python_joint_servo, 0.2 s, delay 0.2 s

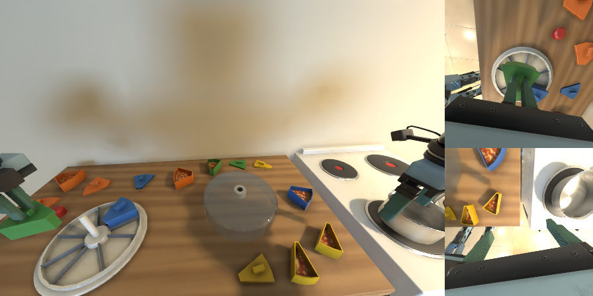R joints 149 62 -114 108 -72 94 15, 449 -350 198, 1 -1 -100, 45 -89 1, 110. L joints 111 96 -68 120 101 -108 123, 318 489 182, 0 0 -100, 99 14 0, 11. Torso joints 443. Base. Camera 181 14 478, 84 13 -53, 15 -99 0
right.servo_j([2.600, 1.088, -1.986, 1.878, -1.263, 1.641, 0.270])
right.gripper.move(0.110)
left.servo_j([1.936, 1.683, -1.181, 2.093, 1.759, -1.883, 2.150])
left.gripper.move(0.011)
torso.move(0.443)
base.move(0.000, 0.000, 0.000)

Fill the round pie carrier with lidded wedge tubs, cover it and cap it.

right.servo_j([2.598, 1.088, -1.987, 1.878, -1.264, 1.640, 0.270])
left.servo_j([1.901, 1.753, -1.435, 2.124, 1.611, -1.633, 2.450])
left.gripper.move(0.000)
